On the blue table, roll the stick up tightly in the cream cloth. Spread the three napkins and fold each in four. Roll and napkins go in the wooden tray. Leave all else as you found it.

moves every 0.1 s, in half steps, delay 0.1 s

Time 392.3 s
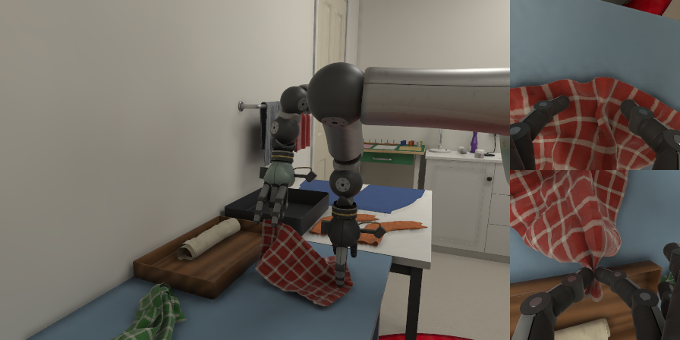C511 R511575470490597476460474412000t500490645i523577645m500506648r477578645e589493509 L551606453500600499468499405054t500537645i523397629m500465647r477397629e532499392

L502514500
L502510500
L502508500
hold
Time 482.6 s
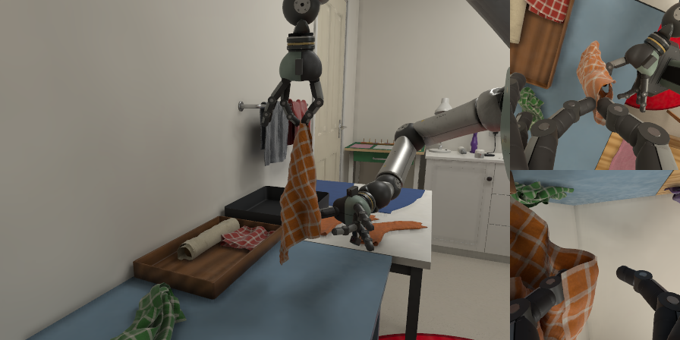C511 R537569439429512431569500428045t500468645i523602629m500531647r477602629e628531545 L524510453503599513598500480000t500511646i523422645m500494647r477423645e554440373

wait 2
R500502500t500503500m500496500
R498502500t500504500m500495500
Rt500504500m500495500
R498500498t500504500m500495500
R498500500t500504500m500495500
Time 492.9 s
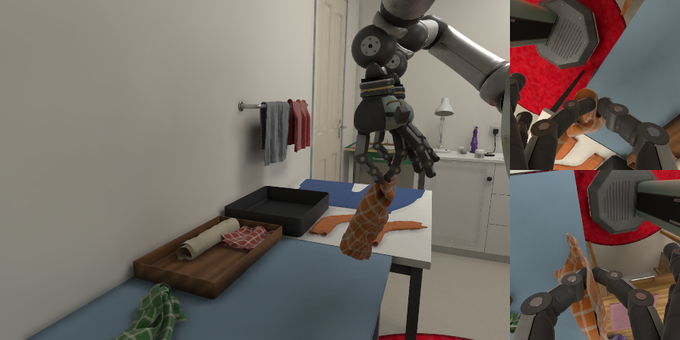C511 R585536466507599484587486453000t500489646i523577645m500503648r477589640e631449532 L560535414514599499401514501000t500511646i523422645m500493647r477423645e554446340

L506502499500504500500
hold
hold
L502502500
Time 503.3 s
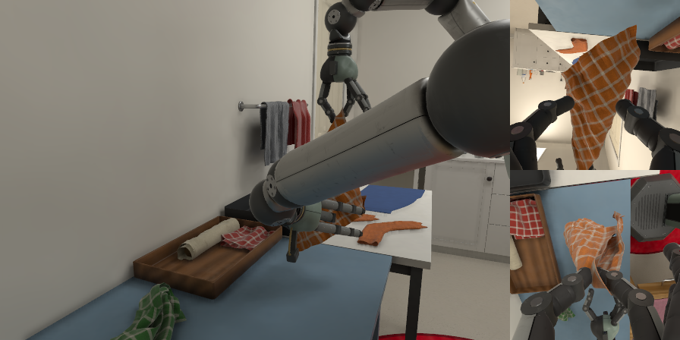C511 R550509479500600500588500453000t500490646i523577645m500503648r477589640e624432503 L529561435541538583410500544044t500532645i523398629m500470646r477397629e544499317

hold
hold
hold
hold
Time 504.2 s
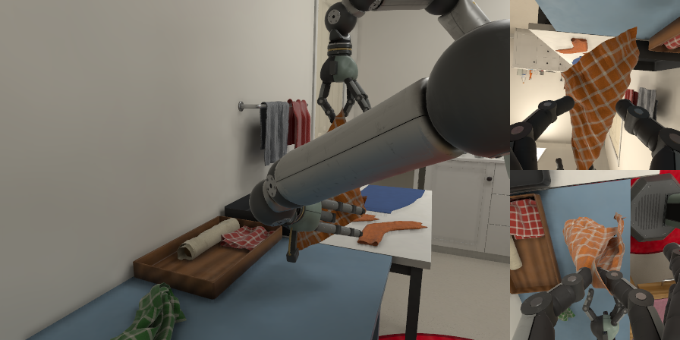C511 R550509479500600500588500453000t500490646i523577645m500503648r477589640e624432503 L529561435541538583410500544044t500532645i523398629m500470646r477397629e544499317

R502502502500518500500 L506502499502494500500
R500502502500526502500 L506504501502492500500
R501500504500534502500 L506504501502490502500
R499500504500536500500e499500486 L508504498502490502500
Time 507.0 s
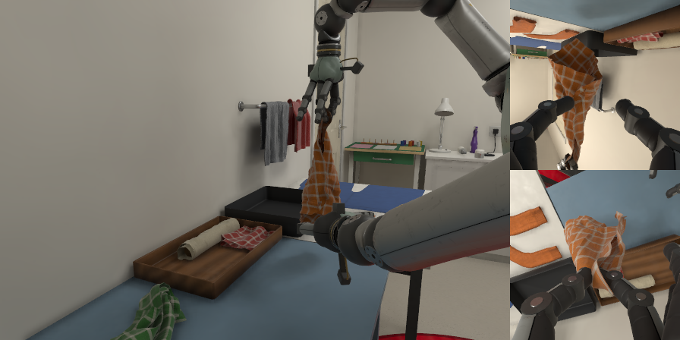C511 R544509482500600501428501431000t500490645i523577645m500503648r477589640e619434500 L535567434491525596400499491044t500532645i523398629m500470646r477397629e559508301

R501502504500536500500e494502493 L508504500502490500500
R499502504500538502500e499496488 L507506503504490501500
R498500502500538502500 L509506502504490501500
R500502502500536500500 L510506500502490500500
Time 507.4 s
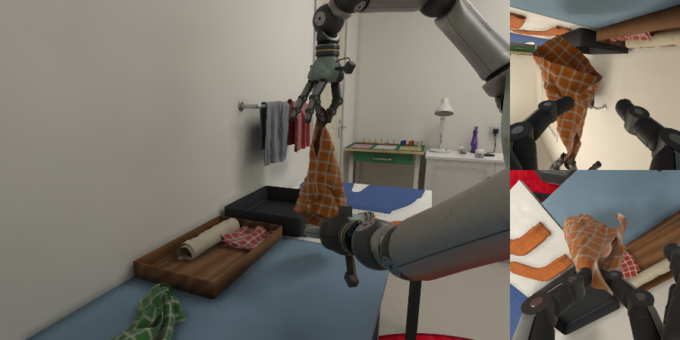C511 R543509482500600501411501455000t500490645i523577645m500503648r477589640e619434499 L536568434483522596401500483044t500532645i523398629m500470646r477397629e559510302

R500502502498534500500e494500493 L508504500502490500500
R501502504500528500500 L506504501502492500500
R503502503500520500500e500496490 L506502499502494500500e505510497
R502502500 L504502499
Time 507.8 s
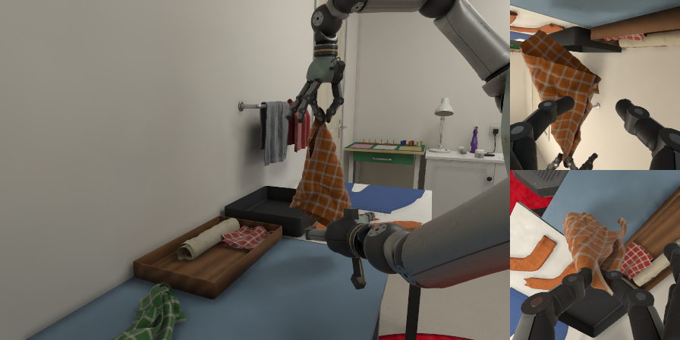C511 R542509483501600500403501474000t500490645i523577645m500503648r477589640e618434498 L537568433478521595403501477044t500532645i523398629m500470646r477397629e559512301

R504500499500504502500
hold
hold
hold
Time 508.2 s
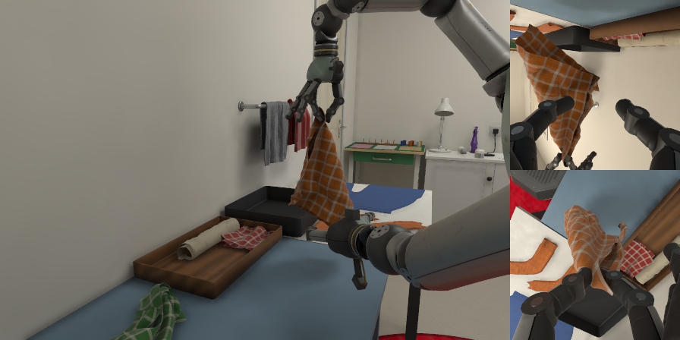C511 R542509483500600501403500476000t500490645i523577645m500503648r477589640e619434499 L537568433477521595403501477044t500532645i523398629m500470646r477397629e559512301

hold
hold
R504500501
hold
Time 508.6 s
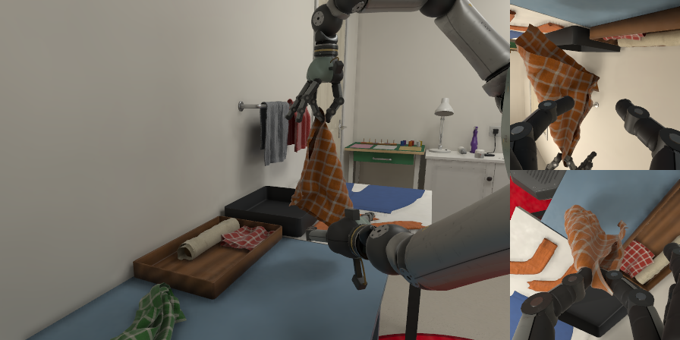C511 R542509483500600500403500476000t500490645i523577645m500503648r477589640e619434499 L537568433477521595403501477044t500532645i523398629m500470646r477397629e559512301

hold
R504502501
hold
hold
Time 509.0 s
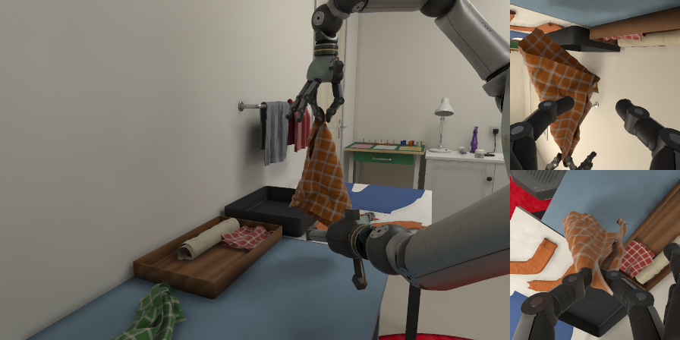C511 R542509483500600501403500476000t500490645i523577645m500503648r477589640e619434499 L537568433477521595403501477044t500532645i523398629m500470646r477397629e559512301

hold
hold
hold
hold
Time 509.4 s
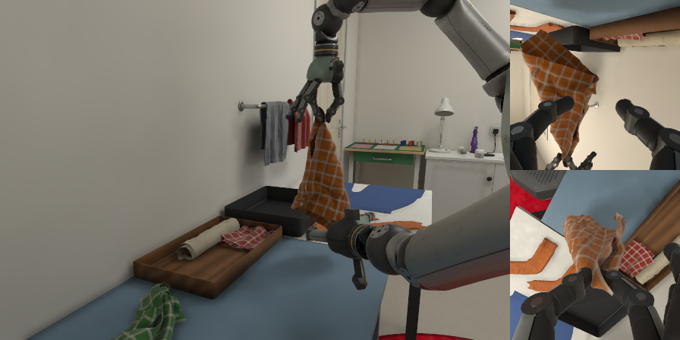C511 R542509483500600501403500476000t500490645i523577645m500503648r477589640e619434499 L537568433477521595403501477044t500532645i523398629m500470646r477397629e559512301

hold
L505492513500498500500t500499500m500501500
L505482525500496502500t500495500m500505500
L506472540500496502500t500499500m500502500
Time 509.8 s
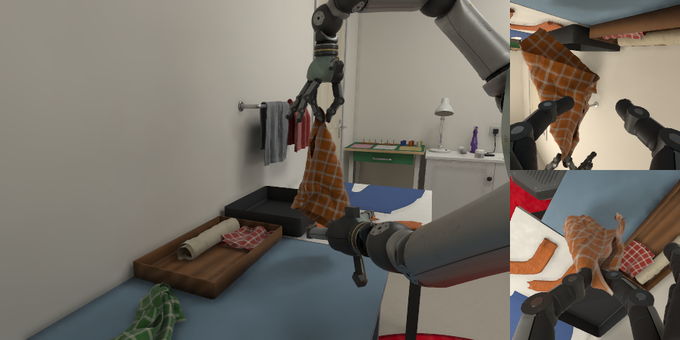C511 R542509483500600501403500476000t500490645i523577645m500503648r477589640e619434499 L537566436476521595403500475042t500531645i523398629m500471646r477397629e558513303

L504466550500496500500t500495499i500500501m500507499r500502502
L502466557500494500500t500498500i500499500m500501500r500500499
L500470559500492500500t500497499i500500501m500504499r500501500
L499478562500492500500t500493499i500504503m500509498r500502502
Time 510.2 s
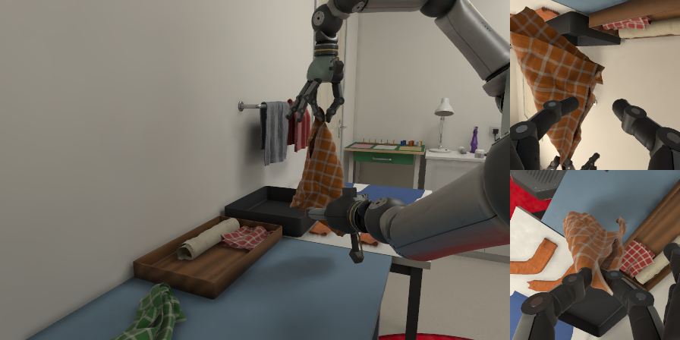C511 R542509483500600501403500476000t500490645i523577645m500503648r477589640e619434499 L537559448472521594404500471035t500528645i523397629m500475646r477400631e550514311

L495484564500494500500t500500501i500501500m500500501r500498498
L491494563t500496499i500501501m500505499r500497498e456504564
L488498560500498500500t500502501i500498498m500495502r500496496e460500564
L488502552
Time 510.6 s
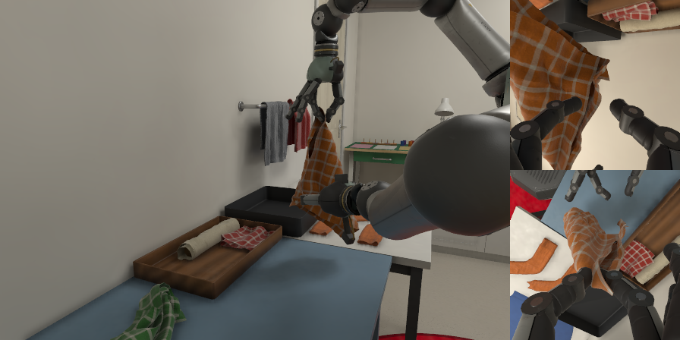C511 R542509483500600501403500476000t500490645i523577645m500503648r477589640e619434499 L535557461469521593405501468028t500525644i523398630m500479646r477399631e541516324

L489500543i500499499m500496501r500498498
L491500533
L491500526
L494502520
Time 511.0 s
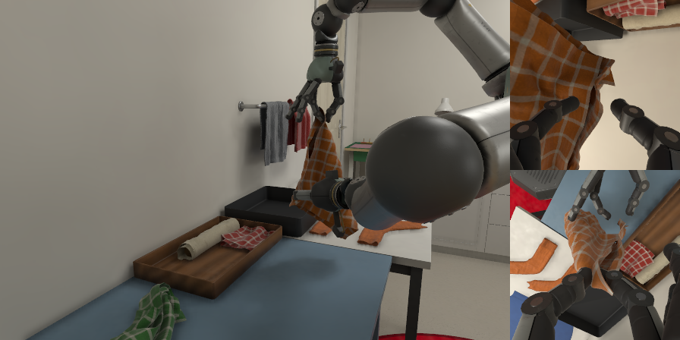C511 R542509483500600501403500476000t500490645i523577645m500503648r477589640e619434499 L532557469469521593405501468033t500526645i523397629m500475647r477397629e537517332

L499502513
hold
hold
hold
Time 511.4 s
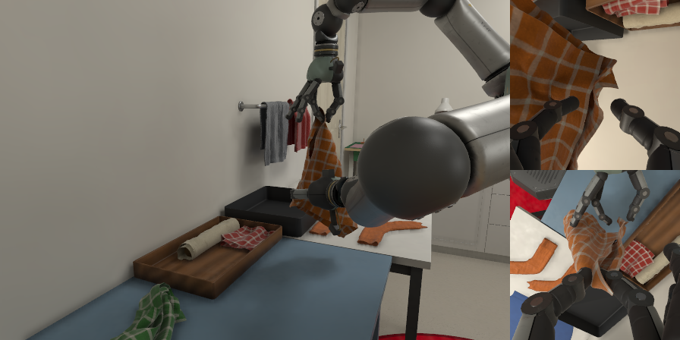C511 R542509483500600501403500476000t500490645i523577645m500503648r477589640e619434499 L531557471469521593405500468033t500526645i523397629m500475647r477397629e536517333

hold
hold
hold
hold
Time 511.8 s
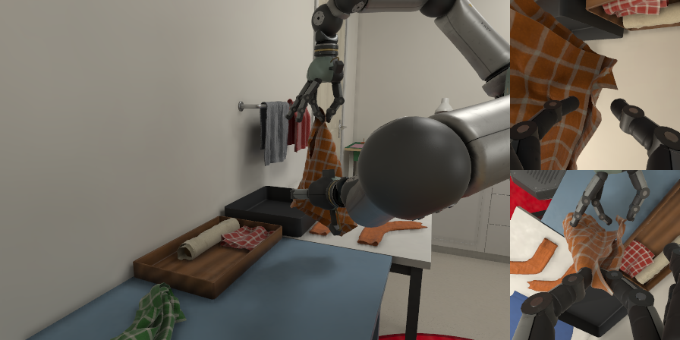C511 R542509483500600500403500476000t500490645i523577645m500503648r477589640e619434499 L531557471469521593405500468033t500526645i523397629m500475647r477397629e536517333

hold
hold
hold
hold
L499502506500512500500
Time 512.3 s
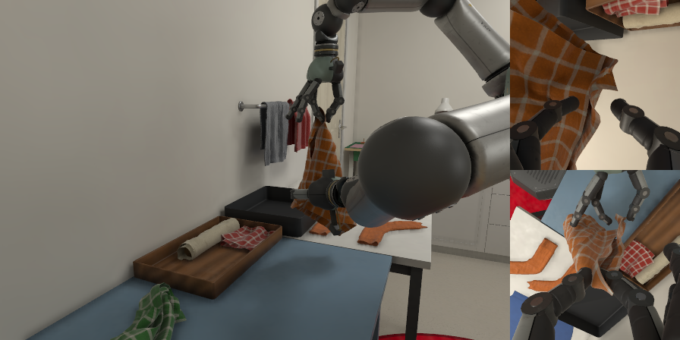C511 R542509483500600500403500476000t500490645i523577645m500503648r477589640e619434499 L531557471469521593405500468033t500526645i523397629m500475647r477397629e536517333

L496502511500522500500
L494500511500524500500
L495500513500522500500
L498500511500514500500
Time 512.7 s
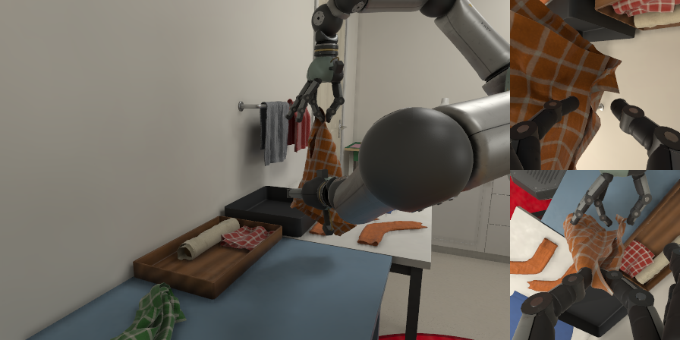C511 R542509483500600501403500476000t500490645i523577645m500503648r477589640e619434499 L530557473483521596402501482033t500526645i523397629m500475647r477397629e536514333

L502500508
hold
hold
hold
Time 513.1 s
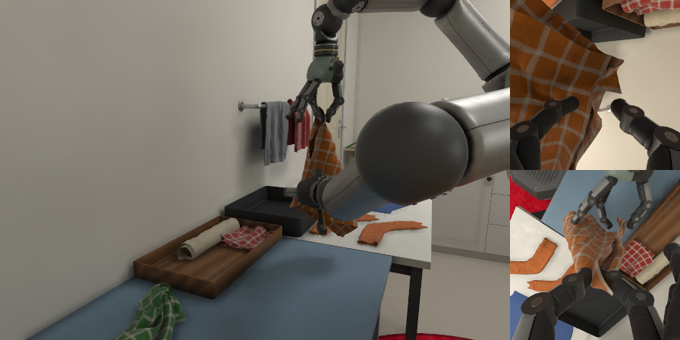C511 R542509483500600501403500476000t500490645i523577645m500503648r477589640e619434499 L530557474487521597401501486033t500526645i523397629m500475647r477397629e536513334

hold
hold
hold
hold
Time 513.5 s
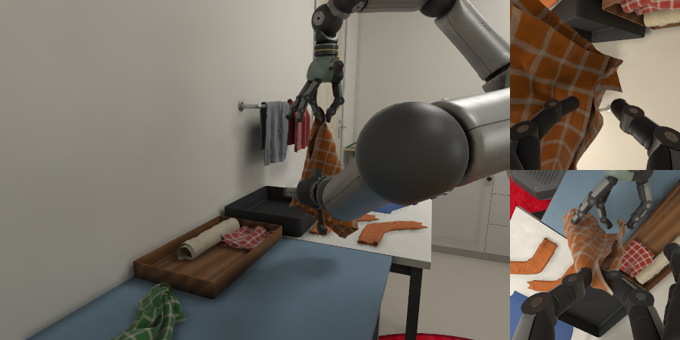C511 R542509483500600500403500476000t500490645i523577645m500503648r477589640e619434499 L530557474487521597401501486033t500526645i523397629m500475647r477397629e536513334

hold
Lt500499500m500501500
Lt500495500m500505500
hold
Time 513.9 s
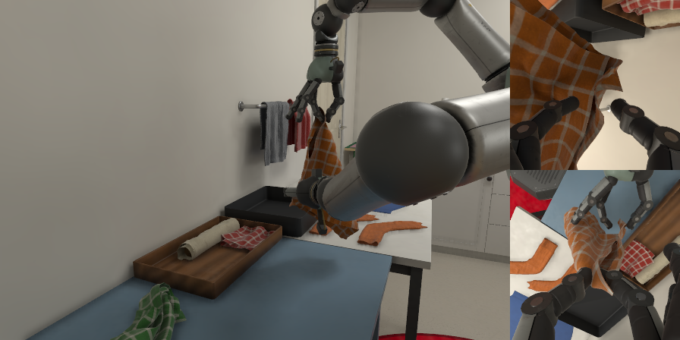C511 R542509483500600501403500476000t500490645i523577645m500503648r477589640e619434499 L530557474487521597401501486033t500526645i523397629m500476647r477397629e536513334

Lt500495500m500505500
Lt500495500m500505500
Lt500495500m500505500
Lt500495500m500505500
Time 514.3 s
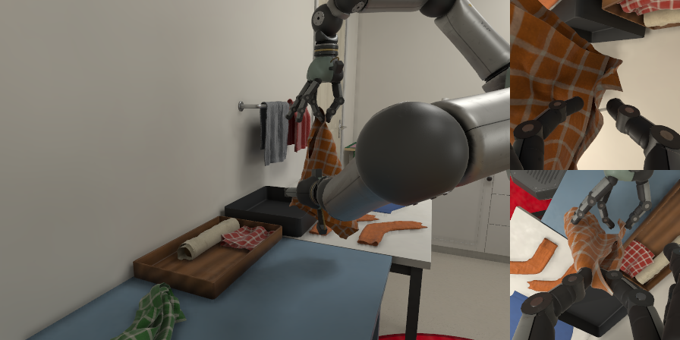C511 R542509483500600501403500476000t500490645i523577645m500503648r477589640e619434499 L530557474487521597401501486021t500520645i523397629m500482647r477397629e536513334

Lt500495500m500505500
Lt500495500m500505500
Lt500495500m500505500
Lt500495500m500505500
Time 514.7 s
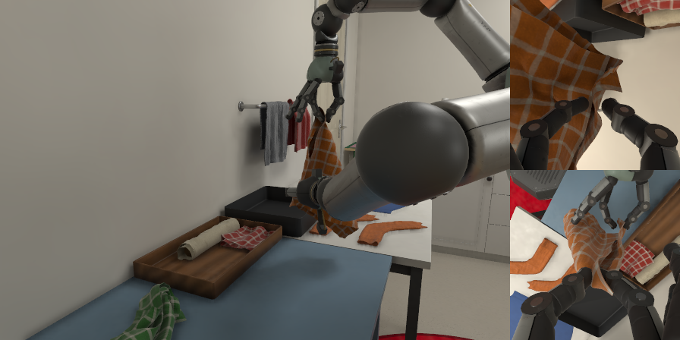C511 R542509483500600501403500476000t500490645i523577645m500503648r477589640e619434499 L530557474487521597401501486010t500515645i523397629m500487647r477397629e536513334

Lt500495500m500505500
Lt500495500m500505500
Lt500495500m500505500
Lt500499499m500502499
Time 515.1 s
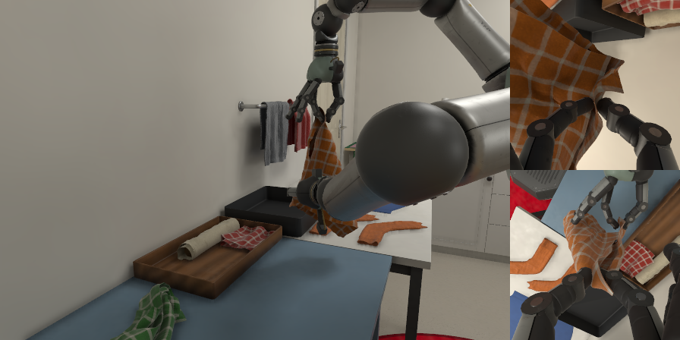C511 R542509483500600501403500476000t500490645i523577645m500503648r477589640e619434499 L530557474487521597401501486000t500510645i523397629m500492647r477397629e536513334

Lt500494498i500502502m500509496r500502502
Lt500490495i500506505m500516492r500506505
Lt500488494m500518491
Li500506505r500506505
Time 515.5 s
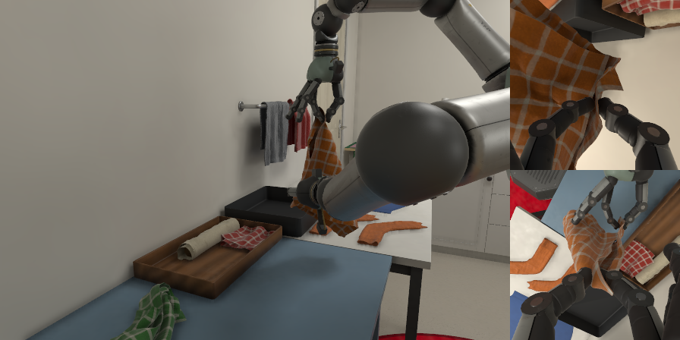C511 R542509483500600501403500476000t500490645i523577645m500503648r477589640e619434499 L530557474487521597401501486000t500510645i523400631m500492647r477400632e536513334

Lt500488495i500506505r500506505
Li500506505r500506505
Li500507505r500507505
Li500507504r500506504
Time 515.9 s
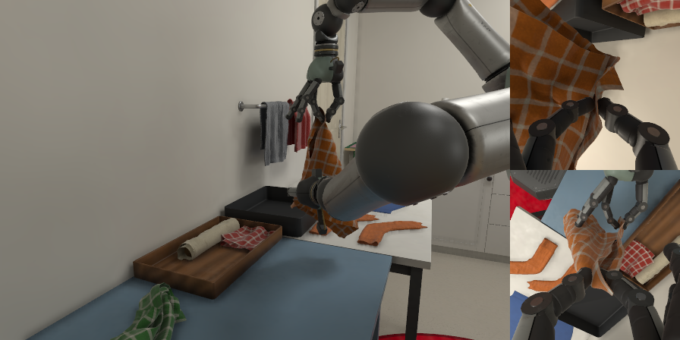C511 R542509483500600501403500476000t500490645i523577645m500503648r477589640e619434499 L530557474487521597401501486000t500510645i523407637m500493647r477407637e536513334

Li500505503r500503502
Li500506503r500504502
Li500507504r500504502
hold
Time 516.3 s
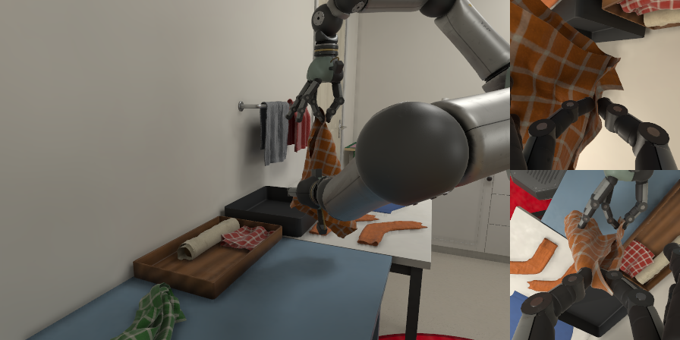C511 R542509483500600501403500476000t500490645i523577645m500503648r477589640e619434499 L530557474487521597401501486000t500510645i523414641m500492647r477413641e536513334

Li500506503r500504502
Lr500505502
hold
Li500502501r500504502
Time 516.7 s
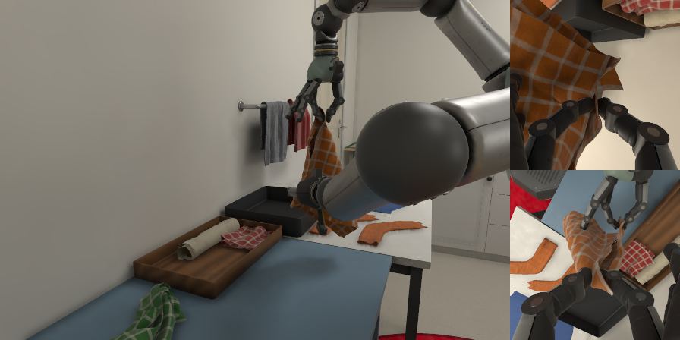C511 R542509483500600501403500476000t500490645i523577645m500503648r477589640e619434499 L530557474487521597401501486000t500510645i523421645m500492647r477418643e536513334

Lr500503502
hold
L502502500r500502501
R506502501500494500500 L501502494498504500500r500501500
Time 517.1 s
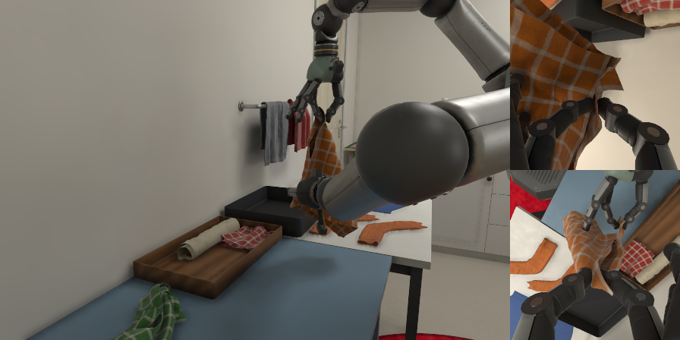C511 R542509483500600501403500476000t500490645i523577645m500503648r477589640e619434499 L530557474487521597401501486000t500510645i523422645m500492647r477422645e536513334

R506504501500484500500 L501500485494506501500
R508508498500476500500 L501498477492510502500e505474485
R510510498500468500500 L500498471492514500500e507468476
R512510498500464500500 L501498465490514500500e511470473
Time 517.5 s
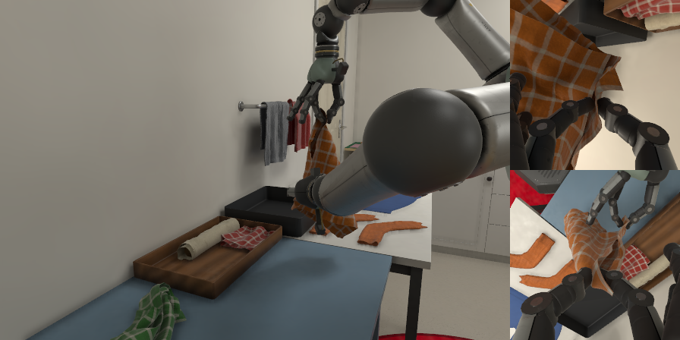C511 R543510482500600501409500459000t500490645i523577645m500503648r477589640e620433499 L529557469494526596400500494000t500510645i523422645m500492647r477422645e537509329

R514510497500464500500 L503496465488514501500
R516510497500464500500 L505494466487516499500
R514510497500462500500 L506494468489516498500
R516512497498464498500 L506496470490514500500
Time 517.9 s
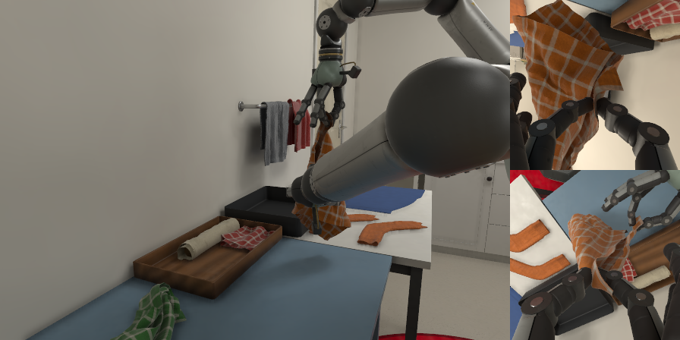C511 R546512481500600501424501435000t500490645i523577645m500503648r477589640e622432500 L530556461505534594400500505000t500510645i523422645m500492647r477422645e540503323

R515512495498464500500 L506494470488514501500
R517512494498464500500 L508492470484514501500
R519512494498462500500 L512490469482514502500
R522514495498462500500 L514488470480512502500
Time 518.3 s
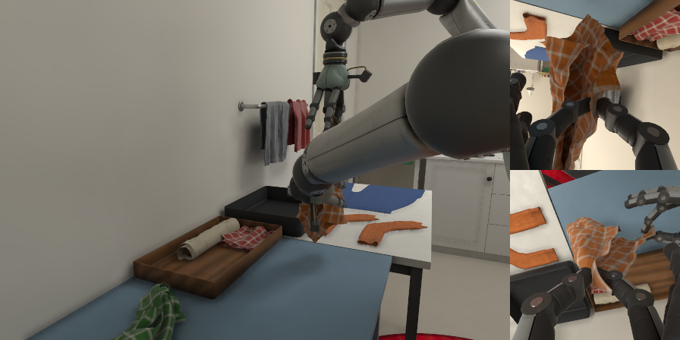C511 R549515480500600499445500416000t500490645i523577645m500503648r477589640e624432502 L531554454514544589401501515000t500510645i523422645m500492647r477422645e542498319

R522514495498464500500e505500515 L514486470480512502500
R523514495498464500500e506502517 L516484470480514502500
R523516495498464500500e511498512 L519484472480514502500
R525516495498464500500 L519482474478512503500
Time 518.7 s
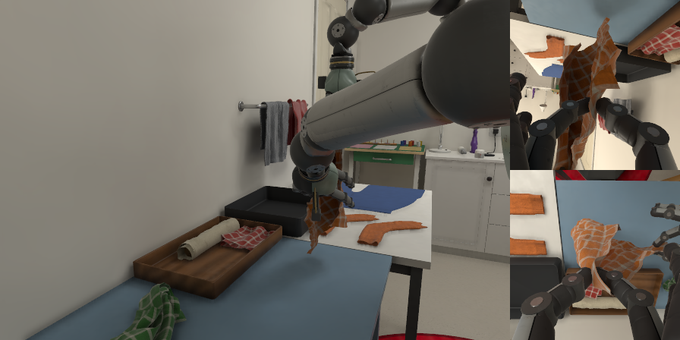C511 R553518478500600498471498404000t500490645i523577645m500503648r477589640e627432505 L534551447521557579403502525000t500510645i523422645m500492647r477422645e544492318

R527514494498464500500 L519482474478512503500
R527516492496464501500 L521484473480512502500
R527516492496464501500 L523484475480510504500
R529516492496462501500e508506519 L523486475478510505500
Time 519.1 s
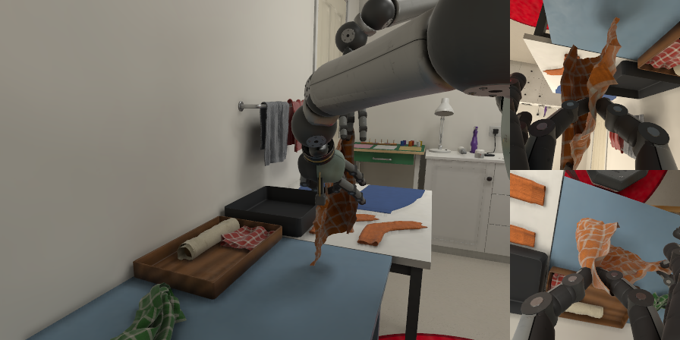C511 R558521477500600496498496400000t500490645i523577645m500503648r477589640e630431508 L539547440526569568405504532000t500510645i523422645m500492647r477422645e545486319

R529516492496462501500e505510523 L525486474477508505500
R529518492496464501500 L526484476477508505500
R530516489496464501500 L526484476477508505500e500456520
R532516489496464501500 L530486475478508505500e502456520
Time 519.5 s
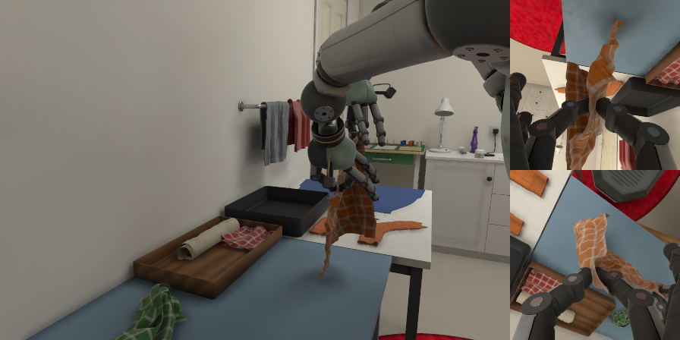C511 R564524474501600494526494404000t500490645i523577645m500503648r477589640e632433513 L543544434527580553407506537000t500510645i523422645m500492647r477422645e545478321

R532516489496464501500 L530486477478508505500
R532518489496464501500 L530486477477508505500
R532520489496464501500 L530486479477508507500
R532520489496464501500 L531486481479506507500
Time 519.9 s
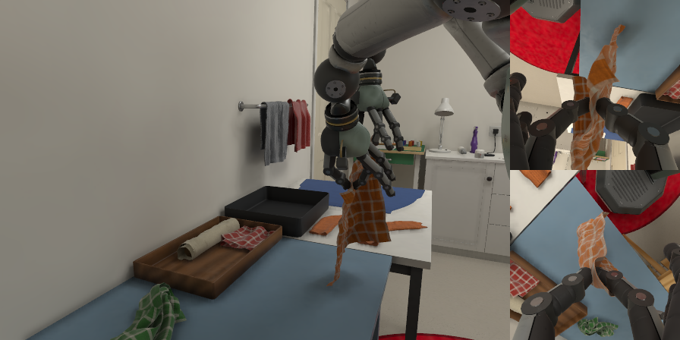C511 R571528471502600491552491415000t500490645i523577645m500503648r477589640e634433516 L549541428525589538409509541000t500510645i523422645m500492647r477422645e545470326

R534518487494464499500 L533486481478506505500
R536518486496464499500 L535486480477506505500
R536520484496462499500 L535484480477506507500
R536520484496462499500e506498499 L533486481479506507500
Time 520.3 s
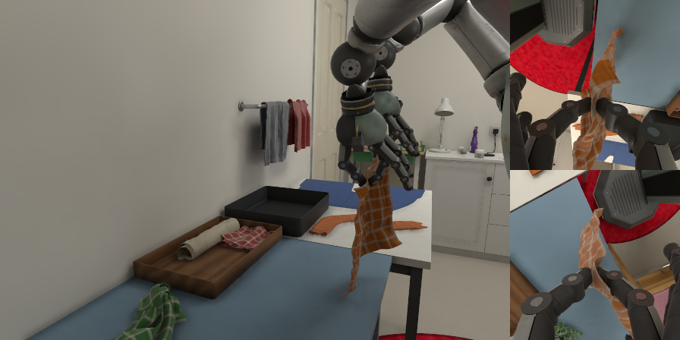C511 R578532468505599489573489433000t500490645i523577645m500503648r477589640e636434518 L556537423522595521410511543000t500510645i523422645m500492647r477422645e546462332

R537520484495464497500e506496499 L535488480479506507500
R532516487496472499500 L530488486480504504500
R523514491496478499500 L523492491486502503500
R513510495498488498500 L513498495492502502500
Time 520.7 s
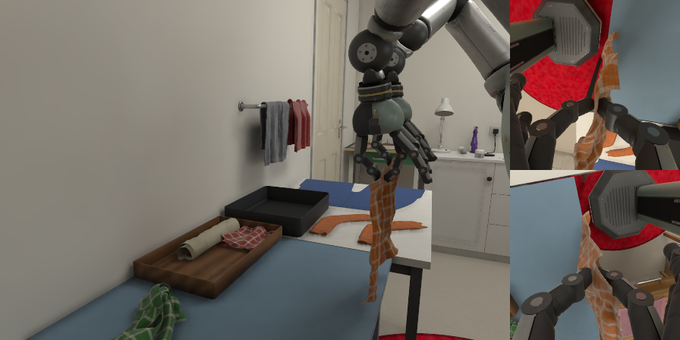C511 R584535465509599487587486452000t500490645i523577645m500503648r477589640e636434518 L562535420519598507411514544000t500510645i523422645m500492647r477422645e547455339

R506504499500496500500
hold
hold
hold
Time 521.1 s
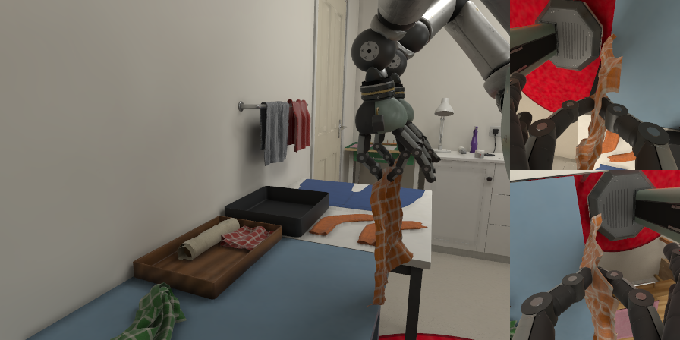C511 R585536465509599488587486453000t500490645i523577645m500503648r477589640e636434518 L562535419519598506411514544000t500510645i523422645m500492647r477422645e547455339

hold
hold
hold
hold
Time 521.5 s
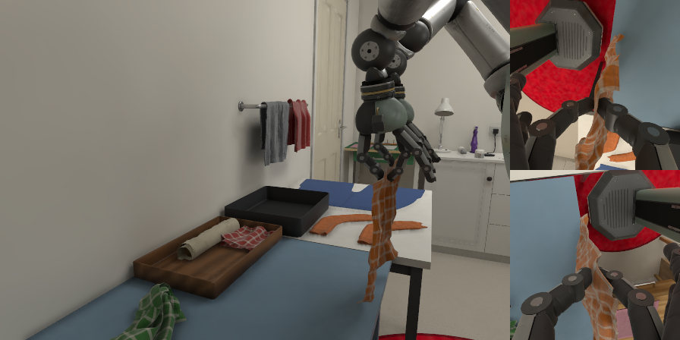C511 R585536465509599488587486453000t500490645i523577645m500503648r477589640e636434518 L562535419519598506411514544000t500510645i523422645m500492647r477422645e547455339

hold
hold
hold
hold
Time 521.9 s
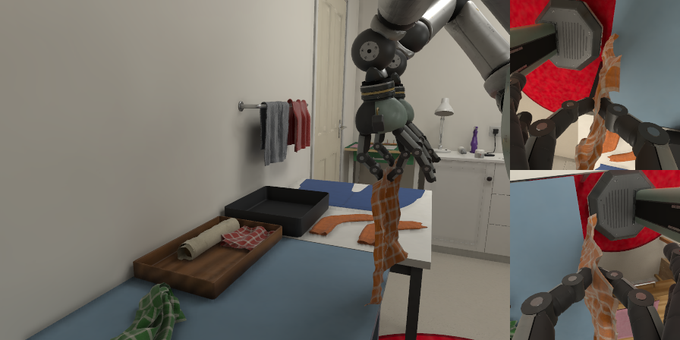C511 R585536465509599488587486453000t500490645i523577645m500503648r477589640e636434518 L562535419519598506411514544000t500510645i523422645m500492647r477422645e547455339

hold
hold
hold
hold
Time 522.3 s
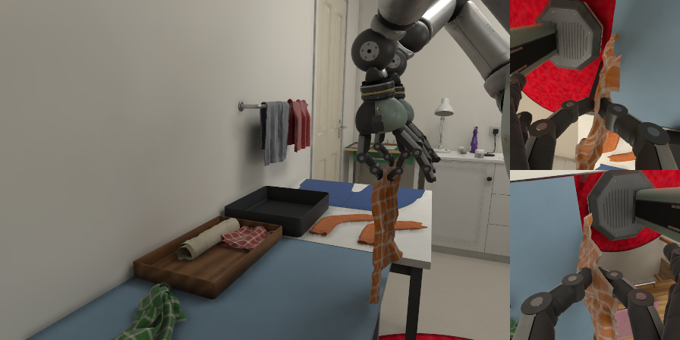C511 R585536465509599488587486453000t500490645i523577645m500503648r477589640e636434518 L562535419519598506411514544000t500510645i523422645m500492647r477422645e547455339

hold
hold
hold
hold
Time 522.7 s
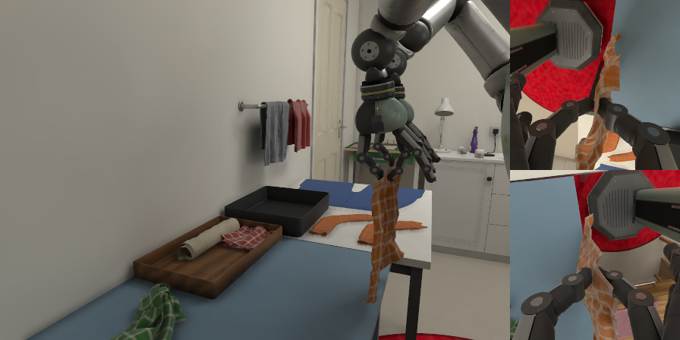C511 R585536465509599488587486453000t500490645i523577645m500503648r477589640e636434518 L562535419519598506411514544000t500510645i523422645m500492647r477422645e547455339

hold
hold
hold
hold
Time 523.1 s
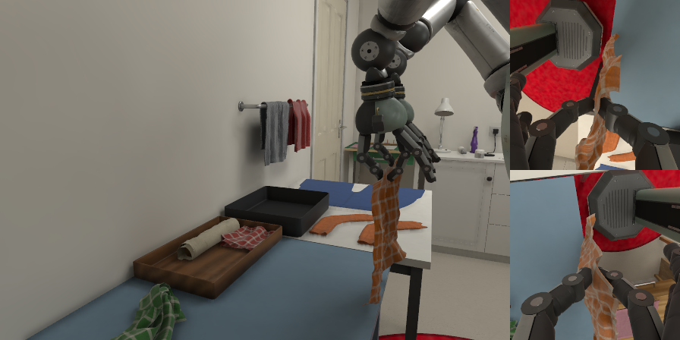C511 R585536465509599488587486453000t500490645i523577645m500503648r477589640e636434518 L562535419519598506411514544000t500510645i523422645m500492647r477422645e547455339

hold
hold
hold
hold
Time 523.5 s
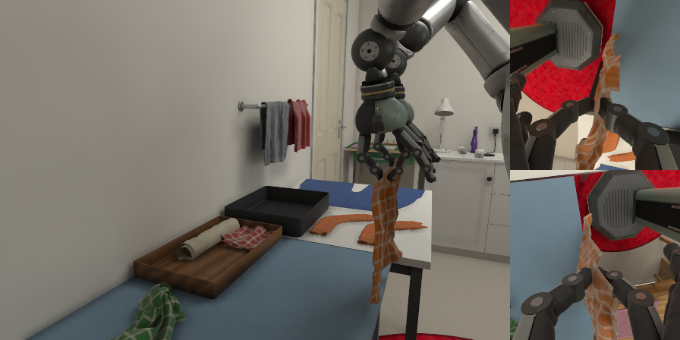C511 R585536465509599488587486453000t500490645i523577645m500503648r477589640e636434518 L562535419519598506411514544000t500510645i523422645m500492647r477422645e547455339

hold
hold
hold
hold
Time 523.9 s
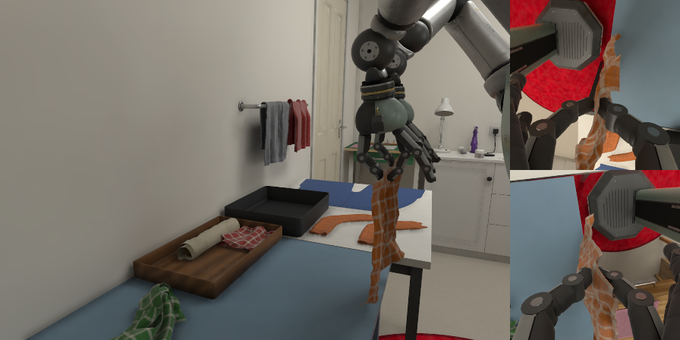C511 R585536465509599488587486453000t500490645i523577645m500503648r477589640e636434518 L562535419519598506411514544000t500510645i523422645m500492647r477422645e547455339

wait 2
R514508497500500498500 L512508491500500498500e505496493
R525516495497500497500 L521516481499500496500
R533530491497500495500 L524532477497500495500
R531544491496500493500 L524546481496500493500
